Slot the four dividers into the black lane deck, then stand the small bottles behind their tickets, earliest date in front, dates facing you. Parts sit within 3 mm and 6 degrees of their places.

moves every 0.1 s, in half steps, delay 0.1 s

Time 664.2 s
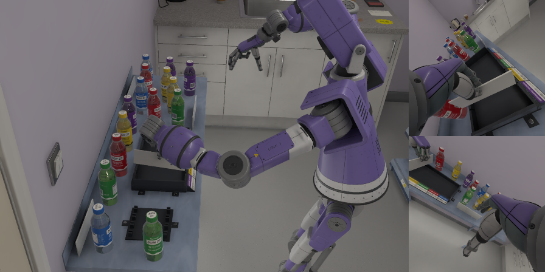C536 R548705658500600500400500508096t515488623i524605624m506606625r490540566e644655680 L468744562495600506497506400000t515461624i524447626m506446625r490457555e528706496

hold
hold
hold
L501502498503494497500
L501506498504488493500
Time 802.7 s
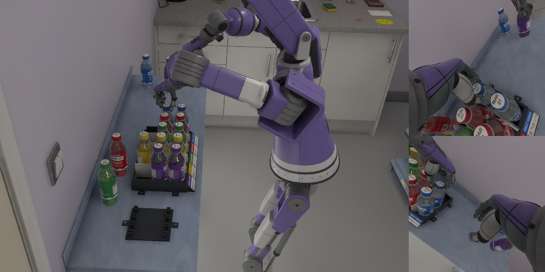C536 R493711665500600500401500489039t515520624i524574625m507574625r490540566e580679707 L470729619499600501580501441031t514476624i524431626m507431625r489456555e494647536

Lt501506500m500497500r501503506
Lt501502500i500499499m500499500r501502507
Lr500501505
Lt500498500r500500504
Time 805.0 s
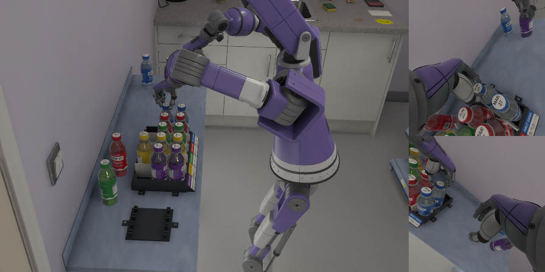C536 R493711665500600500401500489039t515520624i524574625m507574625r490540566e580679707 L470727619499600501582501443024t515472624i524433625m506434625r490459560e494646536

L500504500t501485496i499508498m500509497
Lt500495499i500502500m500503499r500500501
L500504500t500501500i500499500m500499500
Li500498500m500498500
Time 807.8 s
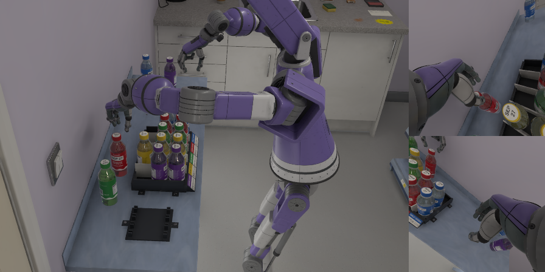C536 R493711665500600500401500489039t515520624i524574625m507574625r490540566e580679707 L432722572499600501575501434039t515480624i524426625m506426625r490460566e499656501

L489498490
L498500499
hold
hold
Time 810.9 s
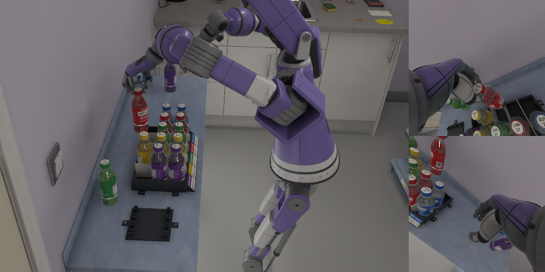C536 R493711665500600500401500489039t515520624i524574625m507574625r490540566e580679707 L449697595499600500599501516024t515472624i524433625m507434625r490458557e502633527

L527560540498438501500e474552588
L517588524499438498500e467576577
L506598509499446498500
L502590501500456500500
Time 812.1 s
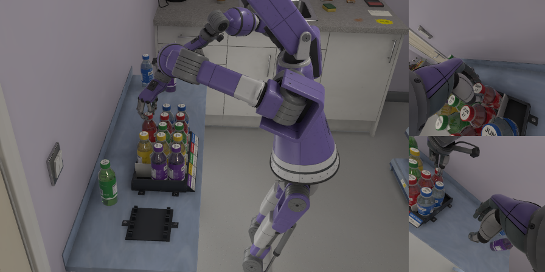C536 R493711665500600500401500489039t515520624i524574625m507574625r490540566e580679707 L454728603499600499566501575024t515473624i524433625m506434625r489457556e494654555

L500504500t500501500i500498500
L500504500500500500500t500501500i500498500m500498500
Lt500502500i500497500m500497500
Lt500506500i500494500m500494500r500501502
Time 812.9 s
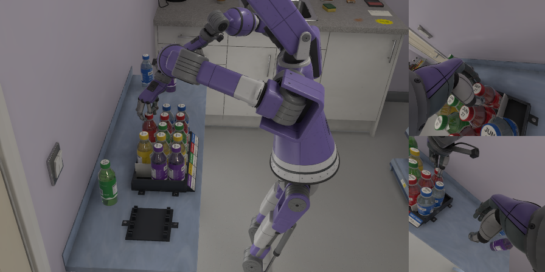C536 R493711665500600500401500489039t515520624i524574625m507574625r490540566e580679707 L454729603499600499566501575039t515480624i524427625m507426625r490459560e494655555

L500498500r500500504
L500492500
L499482498
L494464487500496500500
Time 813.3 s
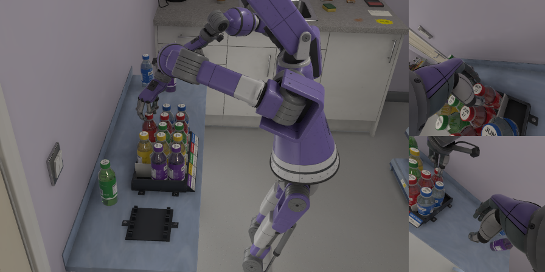C536 R493711665500600500401500489039t515520624i524574625m507574625r490540566e580679707 L454727603499600499566501575040t515481624i524426625m507426625r490460566e494654555

L488450472500494500500e504468476
L479448446500490500500e503464458
L469456421500488500500e501470440
L459472399500486500500e497482426
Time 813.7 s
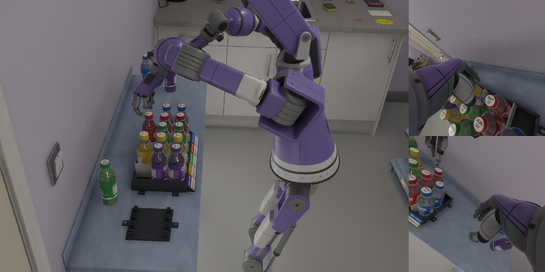C536 R493711665500600500401500489039t515520624i524574625m507574625r490540566e580679707 L452719596499600499563501578040t515481624i524426625m507426625r490460566e494648550

L455488384500484500500e497492418
L451496379500484500500e499500419
L451498379500486500500e502502423
L451500377498484501500e504508429
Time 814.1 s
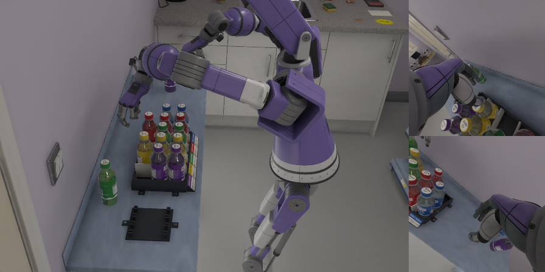C536 R493711665500600500401500489039t515520624i524574625m507574625r490540566e580679707 L441714569499600500552501585040t515481624i524426625m507426625r490460566e494646532

L454502382498484501500
L453502384500486500500e505526434
L456512390500486500500
L465522408498488501500
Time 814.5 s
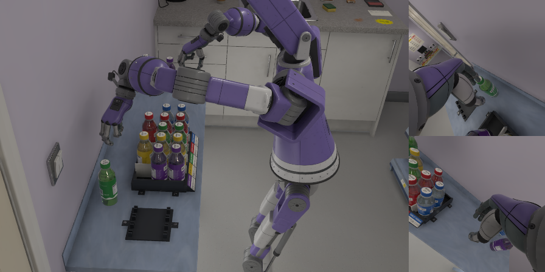C536 R493711665500600500401500489039t515520624i524574625m507574625r490540566e580679707 L431715543500600499542501591040t515481624i524426625m507426625r490460566e495650517

L475528436498492501500
L486530464e496530485
L494526485e497528488
hold
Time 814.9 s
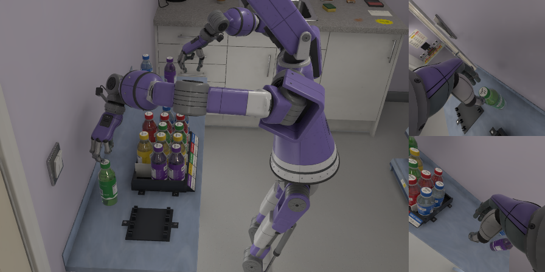C536 R493711665500600500401500489039t515520624i524574625m507574625r490540566e580679707 L426721531500600499538501593040t515481624i524426625m507426625r490460566e495656511

L500504500
hold
hold
hold
L501508502
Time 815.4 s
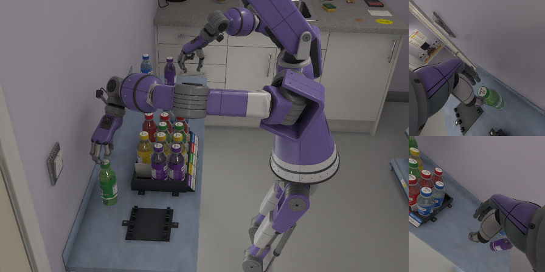C536 R493711665500600500401500489039t515520624i524574625m507574625r490540566e580679707 L426722530500600499538501593040t515481624i524426625m507426625r490460566e495658510

L502518501500498500500
L502524501
L500524500t500497500i500502500m500503500
L500522500t500495500i500505500m500505500
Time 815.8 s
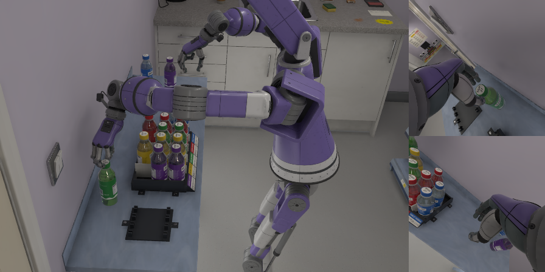C536 R493711665500600500401500489039t515520624i524574625m507574625r490540566e580679707 L426726531500600499537501593040t515481624i524426625m507426625r490460566e495659511

L500514500t500495500
L500508500t500495500i500504500m500505500
Lt500496500i500505500m500505500
L500502500t500496500m500505500
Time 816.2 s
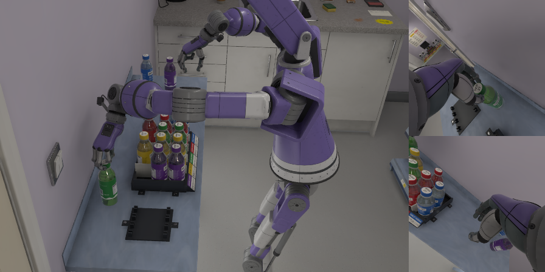C536 R493711665500600500401500489039t515520624i524574625m507574625r490540566e580679707 L426729531500600499537501593029t515475624i524431625m507432625r490460566e494661511

Lt500499500i499500500m500501500
Lt501491498i499503499m500503499r500500499
Lt502483495i499507498m499506497r500500497
L500498500t502478493i499510497m499510496
L501492502t502480494r500500497
L501476504500504500500t502480494i498512497m500510496r500500497
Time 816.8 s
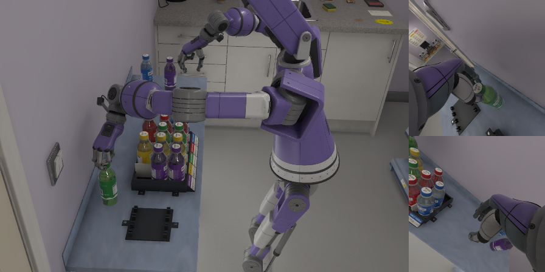C536 R493711665500600500401500489039t515520624i524574625m507574625r490540566e580679707 L427729531500600499537501593024t515472624i524432625m506434625r490460563e494661511

L505458509501510502500
L511438520501518502500r500500497
L516422531500528500500r500499497e517456485
L520404544499538498500e523448484
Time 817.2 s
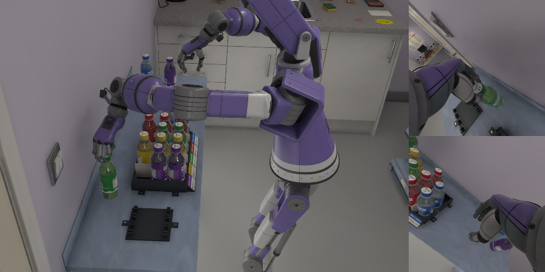C536 R493711665500600500401500489039t515520624i524574625m507574625r490540566e580679707 L427723532499600499542502591024t515472624i524433625m506435625r490460561e496657508

L526396551499546498500e526448483
L530390558500552500500r500499498e528450482
L531394560500554500500e527454486
L535400567502556499500e523460492
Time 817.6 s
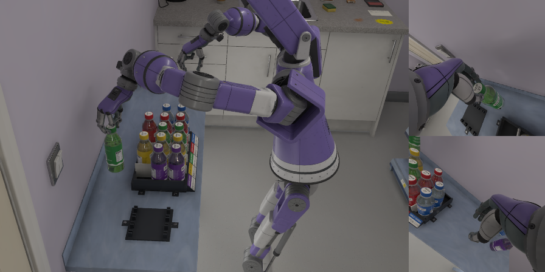C536 R493711665500600500401500489039t515520624i524574625m507574625r490540566e580679707 L432702542499600499568502574024t515472624i524433625m506435625r490459558e501646505

L537404575502556499500r500499499e520464499
L541428584500556500500e513470509
L546448593500556500500e507478512
L548480595499554498500e498492515
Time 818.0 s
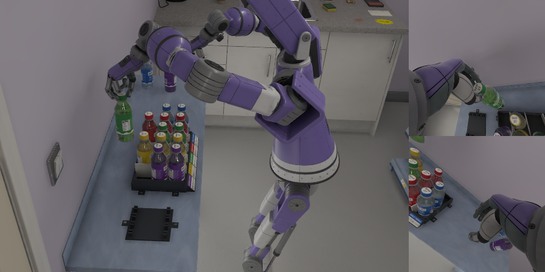C536 R493711665500600500401500489039t515520624i524574625m507574625r490540566e580679707 L441680560498600499594502534024t515472624i524433625m506435625r490457556e506638505

L546498595502556499500e494498516
L541530582502556499500e488514507
L532554564502554499500e486526495
L519582540502554499500
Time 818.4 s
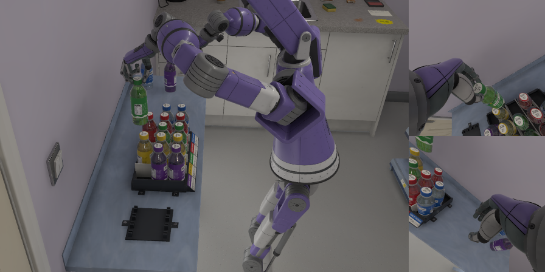C536 R493711665500600500401500489039t515520624i524574625m507574625r490540566e580679707 L451680580498600499600502492024t515472624i524433625m506435625r490457556e504637508

L510602522502556499500
L504620507502556499500
L500622500502552499500e488568470
L499616498502546499500e492560477
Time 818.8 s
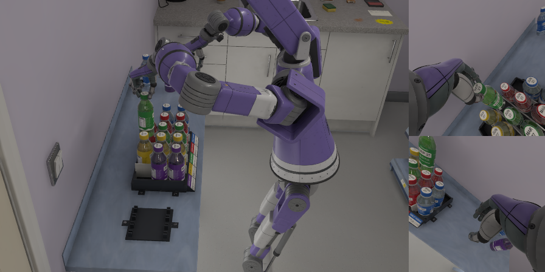C536 R493711665500600500401500489039t515520624i524574625m507574625r490540566e580679707 L454701587499600500588501452024t515472624i524433625m506435625r490457556e501650503

L499600498502540499500e492554486
L499576496500528500500e496540493
L499560496500518500500e495530497
L500532500
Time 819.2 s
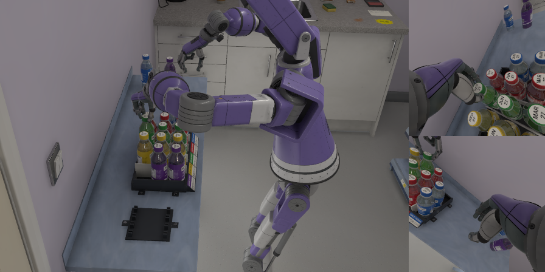C536 R493711665500600500401500489039t515520624i524574625m507574625r490540566e580679707 L454723587499600500570501428024t515472624i524433625m506435625r490457556e499661500

L502520499500502500500
L500506500
L499506498t500484496i499509498m500507498
Lt500495499i500503499m500502499
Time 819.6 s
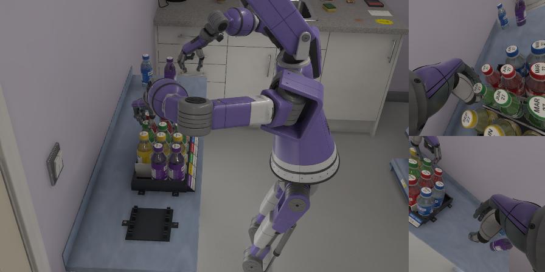C536 R493711665500600500401500489039t515520624i524574625m507574625r490540566e580679707 L453728587499600501566502425024t515472624i524433625m506435625r490457556e498664500

L500502500t500501500i500499500m500499500
Lt501501500m500499500
Lt500502500i499498500m500498500
Lt500502500i500498500m500498500
Lt500506500i500494500m500494500r500501502
Li500495500m500494500r500501505
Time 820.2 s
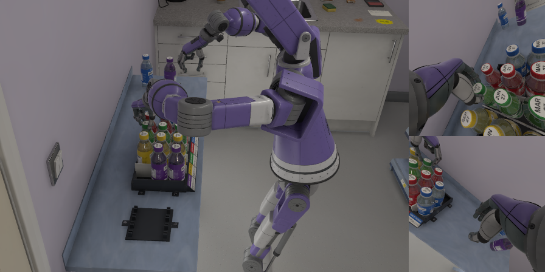C536 R493711665500600500401500489039t515520624i524574625m507574625r490540566e580679707 L453729587499600501567501425029t515475624i524430625m506432625r490457556e498664500

L500500500500502500500i500497500r500501505
Lr500501506
Li500501500r500501505
L500498500r500501504
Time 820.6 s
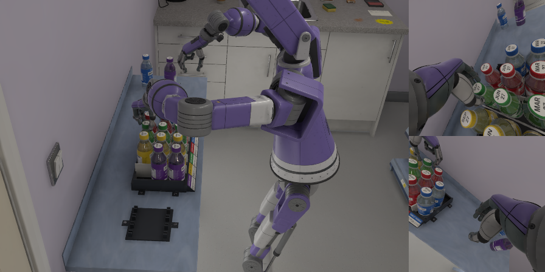C536 R493711665500600500401500489039t515520624i524574625m507574625r490540566e580679707 L453729587499600501566501425039t515480624i524426625m506426625r490459561e498664500

L500494500r500501503
L500488500
L500474500
L500458500
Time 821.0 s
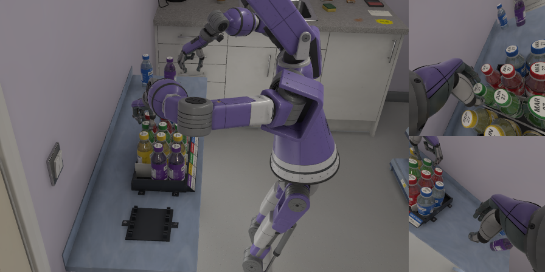C536 R493711665500600500401500489039t515520624i524574625m507574625r490540566e580679707 L453728587499600501566501425039t515480624i524426625m506426625r490460566e498664500

L500450500499500498500
L500450500
L500462500
L500478500
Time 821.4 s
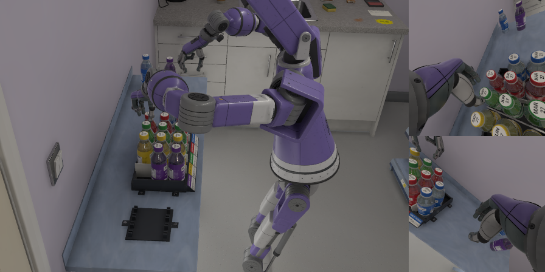C536 R493711665500600500401500489039t515520624i524574625m507574625r490540566e580679707 L453719586500600501566501425039t515480624i524426625m506426625r490460566e499660499

L500490500
hold
hold
hold
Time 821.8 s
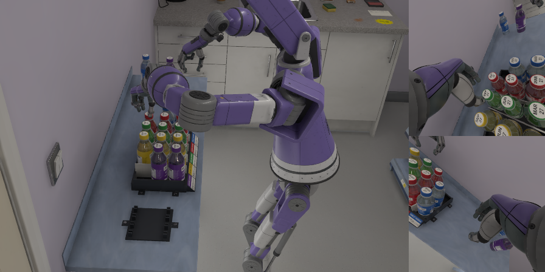C536 R493711665500600500401500489039t515520624i524574625m507574625r490540566e580679707 L453715586500600501566501425039t515480624i524426625m506426625r490460566e500659499

B500499503
B502496512
B505491525
B507486538
B509482550
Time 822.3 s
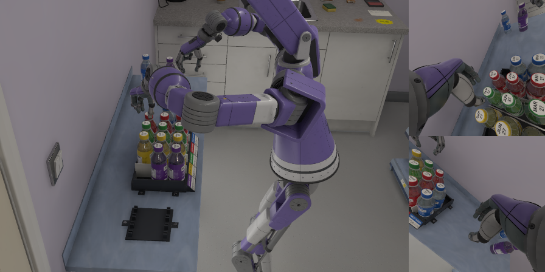C536 R490711663500600500401500485039t515520624i524574625m507574625r490540566e575679709 L453715583500600501569501427039t515480624i524426625m506426625r490460566e502659498

B511479559
B513477568
B514475572
L498502501499500498500 B515474574
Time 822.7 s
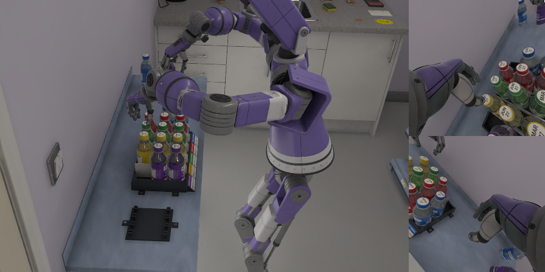C536 R474711656500600500405500468039t515520624i524574625m507574625r490540566e550679716 L452715571499600501580501440039t515480624i524426625m506426625r490460566e515659496

B515474576
B515475574
B513476568
L499500498 B511479560
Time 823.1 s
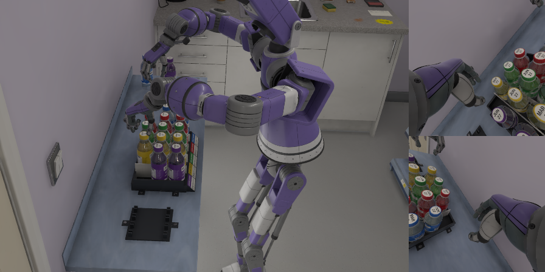C536 R456711643500600500415500448039t515520624i524574625m507574625r490540566e516679718 L454715555500600500592500460039t515480624i524426625m506426625r490460566e532659495

B510482552
B508486541
B505490530
B503495516
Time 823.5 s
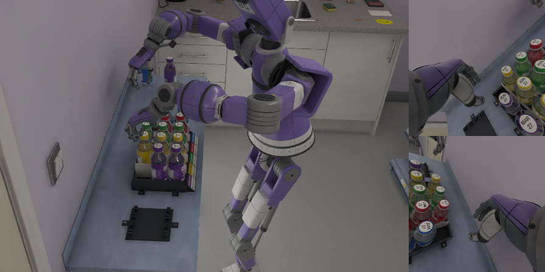C536 R445711631500600500424500435039t515520624i524574625m507574625r490540566e493679714 L457715543500600500597500476039t515480624i524426625m506426625r490460566e544659498

hold
hold
hold
hold
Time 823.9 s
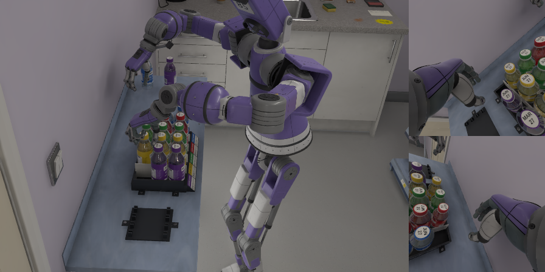C536 R443711628500600500426500433039t515520624i524574625m507574625r490540566e489679713 L458715541500600500598500478039t515480624i524426625m506426625r490460566e546659498

hold
R503500510500498500500 L509498494500498500500
R506500523500494500500 L523496484
R513502548500488500500 L544494470500494500500
